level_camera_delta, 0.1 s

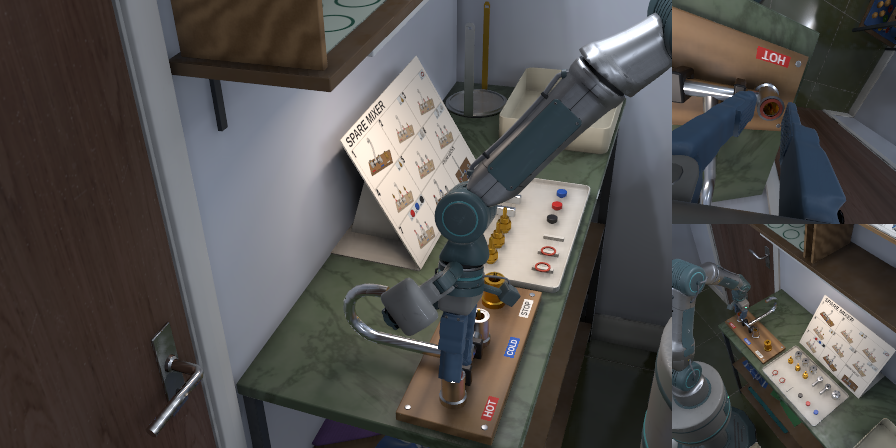R 108 835 857, -11 96 -27, -39 -29 -88, 35. Base. Camera 924, -4 55 84, 100 8 0

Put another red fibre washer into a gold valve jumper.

R502480503500500500500 B500500500
